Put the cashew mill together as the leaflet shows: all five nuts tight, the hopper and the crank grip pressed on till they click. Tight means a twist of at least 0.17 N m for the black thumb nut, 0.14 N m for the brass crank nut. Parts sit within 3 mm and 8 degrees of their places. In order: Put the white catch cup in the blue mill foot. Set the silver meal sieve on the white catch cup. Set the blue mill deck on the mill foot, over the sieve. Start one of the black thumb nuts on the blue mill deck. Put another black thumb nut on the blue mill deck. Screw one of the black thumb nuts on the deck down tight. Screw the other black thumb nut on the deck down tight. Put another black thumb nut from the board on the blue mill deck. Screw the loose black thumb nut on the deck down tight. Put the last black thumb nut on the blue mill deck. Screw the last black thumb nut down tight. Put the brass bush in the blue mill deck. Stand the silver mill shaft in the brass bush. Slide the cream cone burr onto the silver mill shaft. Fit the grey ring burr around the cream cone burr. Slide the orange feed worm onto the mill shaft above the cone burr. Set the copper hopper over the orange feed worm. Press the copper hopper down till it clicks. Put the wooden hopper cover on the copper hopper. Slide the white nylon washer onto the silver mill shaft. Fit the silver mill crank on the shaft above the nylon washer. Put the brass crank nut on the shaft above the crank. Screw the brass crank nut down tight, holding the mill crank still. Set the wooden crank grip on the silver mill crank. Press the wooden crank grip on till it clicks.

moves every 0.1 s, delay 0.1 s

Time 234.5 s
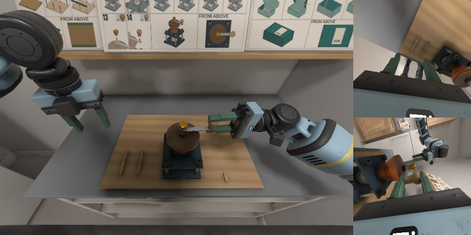C546 R522567307401501488499400500038e628580257 L442568303500600499597500526060e375528267 E500546

R500499496500506501500
R500499496500507501500
R500500496500506500500
R500499497500504501500
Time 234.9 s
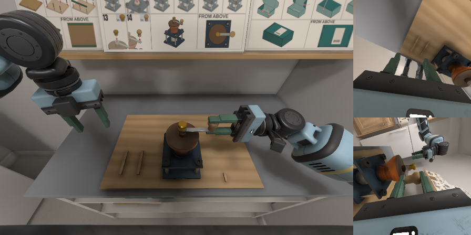C546 R522567305400501498499400500038e631579253 L442568303500600499597500526060e375528267 E500546

hold
hold
hold
R500499500500500500520
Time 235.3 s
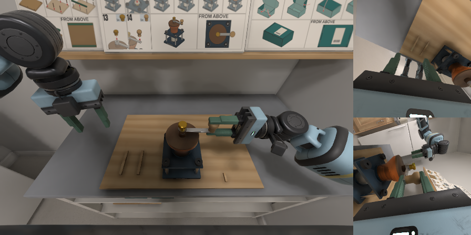C546 R522567305400500499500400500038e631579252 L442568303500600499597500526060e375528267 E500546

hold
hold
hold
hold
